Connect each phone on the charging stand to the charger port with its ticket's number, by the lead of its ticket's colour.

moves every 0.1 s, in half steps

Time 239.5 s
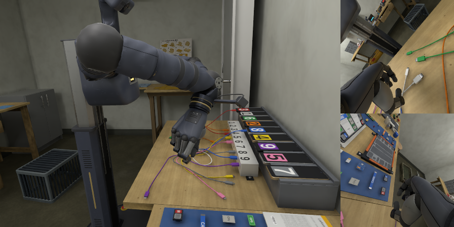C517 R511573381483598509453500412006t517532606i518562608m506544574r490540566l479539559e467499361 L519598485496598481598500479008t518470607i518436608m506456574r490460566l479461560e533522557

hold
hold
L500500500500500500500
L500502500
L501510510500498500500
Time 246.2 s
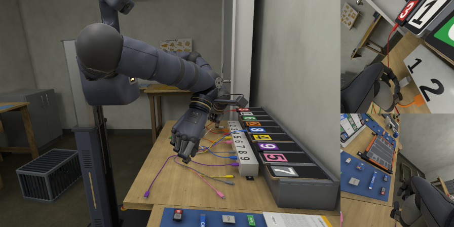C517 R511573381483598509453500412006t517532606i518562608m506544574r490540566l479539559e467499361 L558604525481598502487500401000t517462607i519449609m506455562r490457555l478458550e533514559

L518498497
L517498499500498500500
L514500499
L513500498
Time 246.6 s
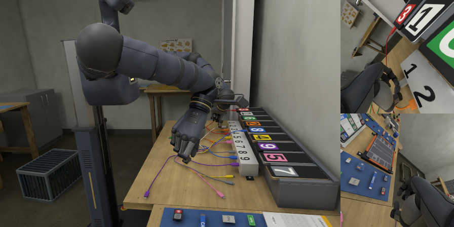C517 R511573381483598509453500412006t517532606i518562608m506544574r490540566l479539559e467499361 L562604525480598502489500401000t517462607i519449609m506455562r490457555l478458550e533515557

L513498498500500500500t502485491m500500501l501500501
L513498498t503482489i504517487
Lt504480486i505519484
Lt505477483i506521481
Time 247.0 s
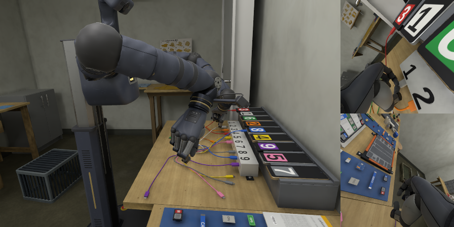C517 R510573381483598508453500412006t517532606i518562608m506544574r490540566l479539559e467499361 L562604525479598502490500401000t516461607i519448609m506455563r490457556l478458551e533516556

Lt505475480i506524478
Lt506473477i507526475
L504498498
L494498499
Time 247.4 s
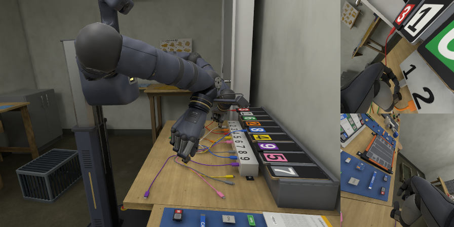C517 R510573381483598508453500412006t517532606i518562608m506544574r490540566l479539559e467499361 L562604525479598502490500401000t516461607i519448609m506455563r490457556l478458551e533516556

L491496499
L494496499t505475480i506524478m500500499
L501496498t504478484i505521482m500500498r499500499l500500499
L507498500t504482488i504518486r499499498
